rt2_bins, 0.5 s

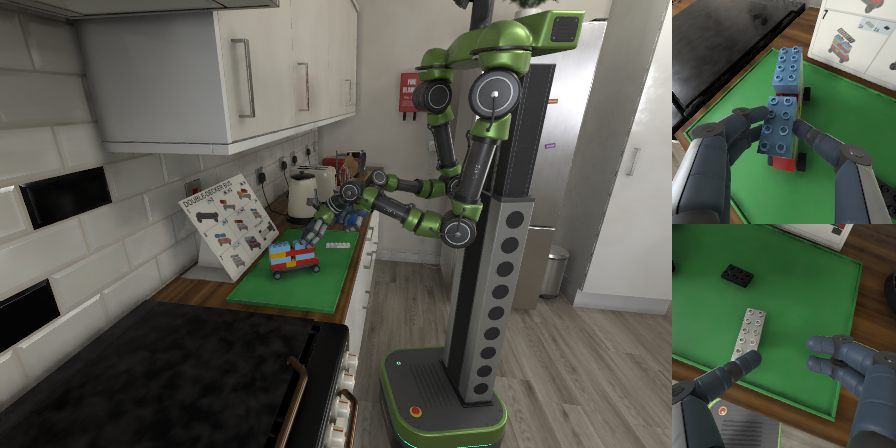R 424 -138 976, 67 -3 -74, 16 -97 18, 43, tips 0 -31 130, 12 30 131, -12 29 131. L 581 93 1022, 63 42 -65, 34 -91 -25, 24, tips 0 16 142, 12 -24 146, -12 -25 147. Base. Camera 557 1092 1460, -8 -93 -35, -100 9 0

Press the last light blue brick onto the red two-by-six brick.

0 125 127 130 128 128 128 167 128 128 128 128 128 128 128 128 128 128 129 141 116 125 129 236 128 140 134 128 115 133 128 115 134 128 128 128
